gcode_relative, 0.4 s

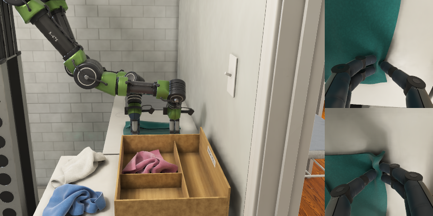R 638 -159 18, 0 0 -100, 1 -100 0, 6, tips 0 -13 145, 12 9 147, -12 11 147. L 473 -152 18, 1 0 -100, 0 -100 0, 7, tips 0 11 146, 12 -13 146, -12 -13 146. Base. Camera 494 -1484 602, 7 94 -32, 100 -7 1

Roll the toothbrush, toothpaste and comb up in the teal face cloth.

T1 G91 G1 X-0.3 Y2.6 Z-0.3 A0.0 B0.0 C0.0 S0.0
T1 M100 (thumb) 0.0 -4.1 0.0
T1 M100 (index) 0.0 -5.2 -0.7
T1 M100 (middle) 0.0 -5.6 -0.4
T2 G91 G1 X-0.4 Y2.8 Z0.0 A0.0 B0.0 C0.0 S0.3
T2 M100 (thumb) 0.0 -4.7 -0.8
T2 M100 (index) 0.0 4.4 -0.3
T2 M100 (middle) 0.0 4.4 -0.4
